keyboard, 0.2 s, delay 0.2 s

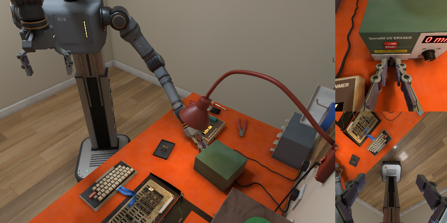R -355 377 646, 0 100 0, -99 0 -13, 106. L 225 909 831, 55 63 -55, -71 0 -70, 16. Camera 1704, 2 62 78, 100 -4 0

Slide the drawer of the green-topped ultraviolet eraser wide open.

L> a20 w20 x16
